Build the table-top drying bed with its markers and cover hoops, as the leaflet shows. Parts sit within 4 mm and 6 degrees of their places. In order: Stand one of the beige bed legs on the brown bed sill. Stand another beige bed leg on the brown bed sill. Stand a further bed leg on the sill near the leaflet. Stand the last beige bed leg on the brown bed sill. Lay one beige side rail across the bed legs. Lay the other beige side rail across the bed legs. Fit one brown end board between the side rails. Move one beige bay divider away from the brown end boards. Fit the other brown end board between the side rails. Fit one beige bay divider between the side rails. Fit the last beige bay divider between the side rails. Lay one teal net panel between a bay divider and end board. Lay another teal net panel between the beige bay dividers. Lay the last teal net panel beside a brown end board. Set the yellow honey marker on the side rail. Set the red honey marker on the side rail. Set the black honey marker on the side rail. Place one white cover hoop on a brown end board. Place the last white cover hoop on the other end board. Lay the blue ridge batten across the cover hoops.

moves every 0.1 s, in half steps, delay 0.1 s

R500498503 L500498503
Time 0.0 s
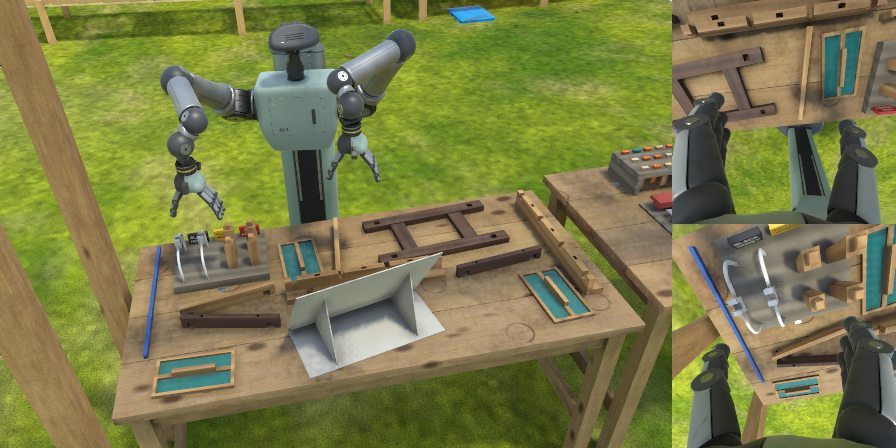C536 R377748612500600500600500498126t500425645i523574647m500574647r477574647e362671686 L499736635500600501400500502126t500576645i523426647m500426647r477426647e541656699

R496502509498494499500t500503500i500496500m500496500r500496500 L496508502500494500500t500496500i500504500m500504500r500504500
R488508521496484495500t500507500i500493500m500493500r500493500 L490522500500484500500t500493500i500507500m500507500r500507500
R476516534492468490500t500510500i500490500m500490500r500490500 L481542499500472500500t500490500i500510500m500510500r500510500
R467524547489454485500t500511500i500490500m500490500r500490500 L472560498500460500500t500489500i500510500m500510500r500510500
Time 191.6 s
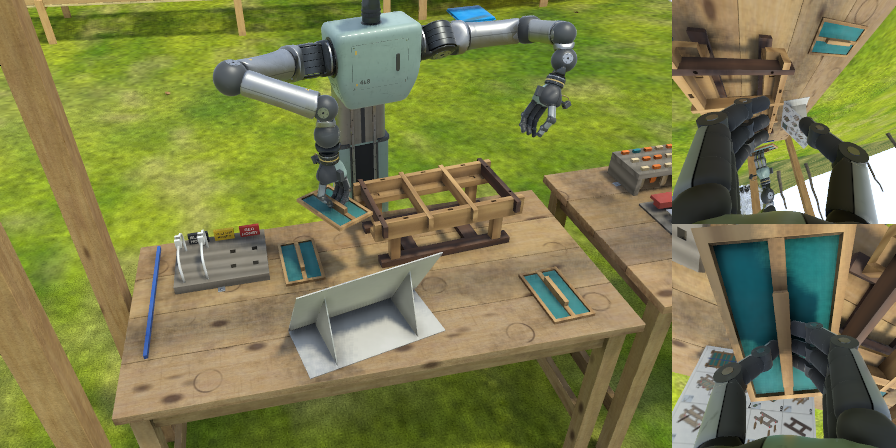C536 R485749619502600501578498562008t500488644i523514646m500514646r477514646e417652639 L648720663462582458536471411034t500527645i523475646m500475647r477475647e664672766

B503551480
Rt500526486m500484493 B503545482
B502540485
B502534487
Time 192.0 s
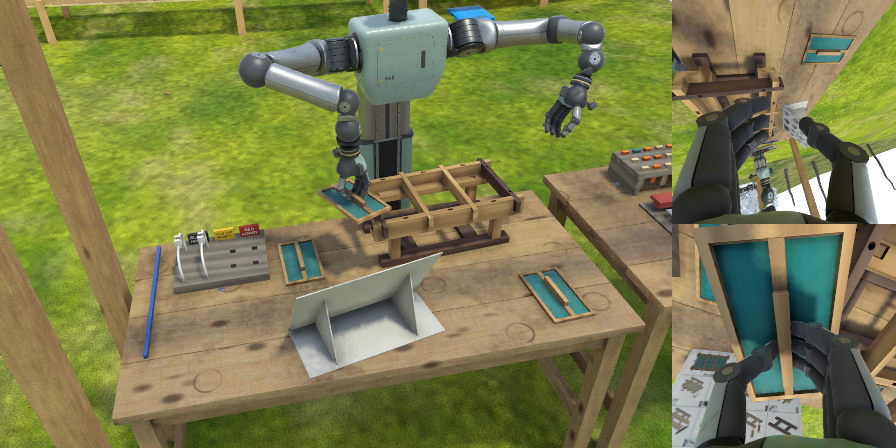C536 R500749627502600501582498557008t500488644i523514646m500514646r477514646e433652650 L665720660459582460530471409034t500527645i523475646m500475647r477475647e687672762

B501527489
B501522491
B501515494
B500508497
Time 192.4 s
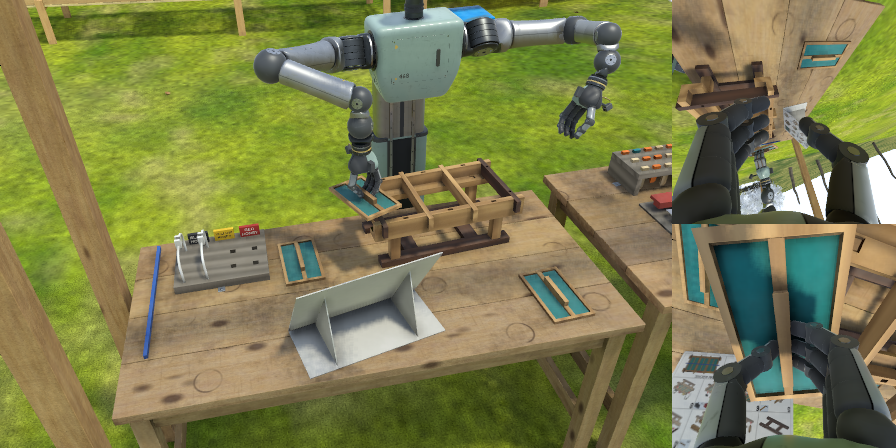C536 R508749630502600501584498554008t500488644i523514646m500514646r477513646e442652656 L674720658458582462527471408034t500527645i523475646m500475647r477475647e700672759

hold
hold
hold
hold
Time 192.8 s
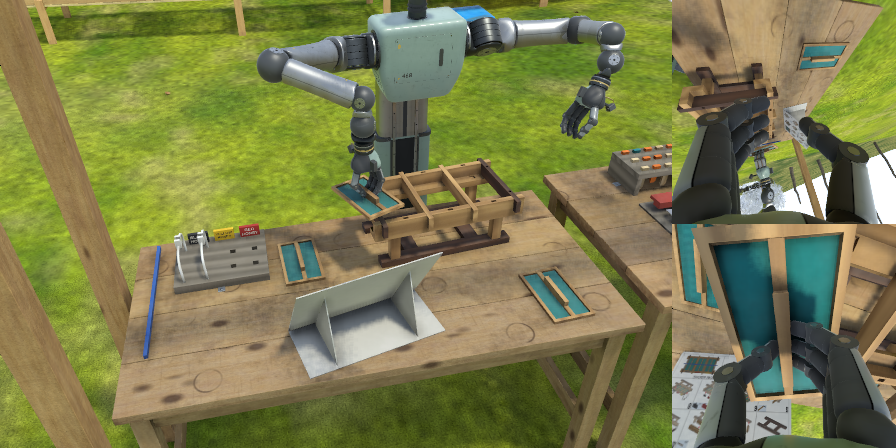C536 R509749631502600501584498554008t500488644i523514646m500514646r477513646e443652657 L675720658457582462526471408034t500527645i523475646m500475647r477475647e702672758

hold
R512500511500506500500
R525502523500512500500
R542504534501516498500
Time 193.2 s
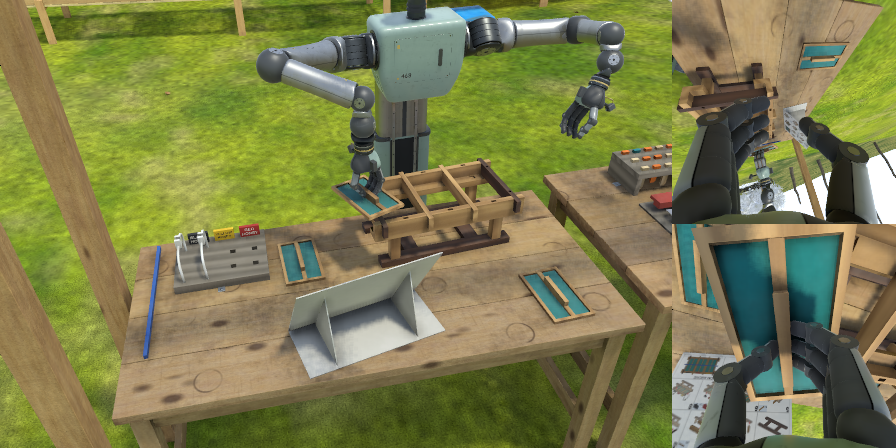C536 R510749632503600501585497552008t500488644i523514646m500514646r477513646e444652657 L675720658457582462526471408034t500527645i523475646m500475647r477475647e701672758

R555506544501522498500
R566506552501528498500
R571508552500528497500e558498463
R559512544500524497500
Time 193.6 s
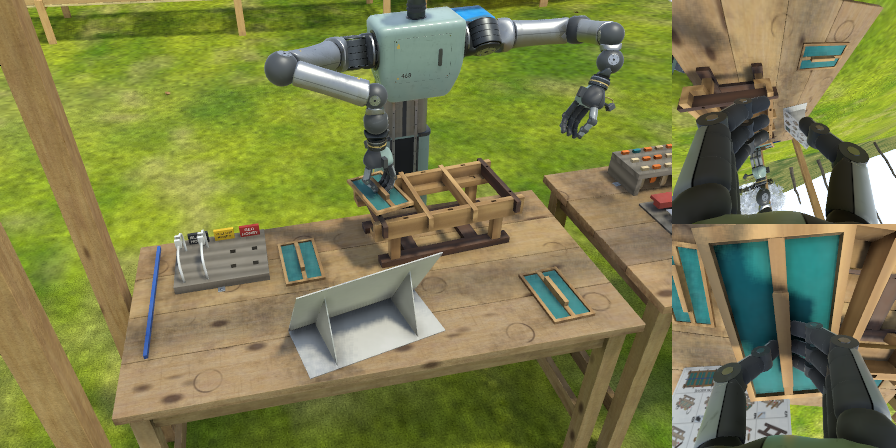C536 R522750641503600501593496538008t500488644i523514646m500514646r477513646e452652650 L675720658458582462526471408034t500527645i523475646m500475647r477475647e701672758

R542516534501518498500
R521518519501510498500 L496496502
R506518509
R498510503500502500500
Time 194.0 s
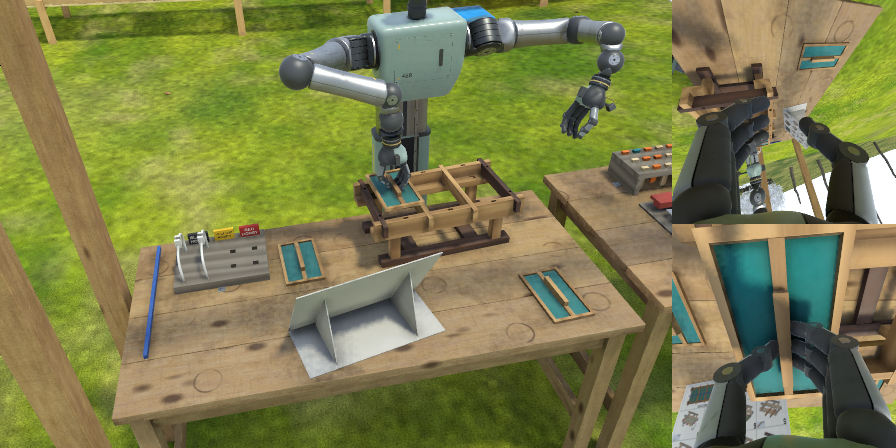C536 R532754648504600501597495525008t500488644i523514646m500514646r477513646e461654645 L676720658457582462526471408034t500527645i523475646m500475647r477475647e702672758

hold
hold
hold
hold
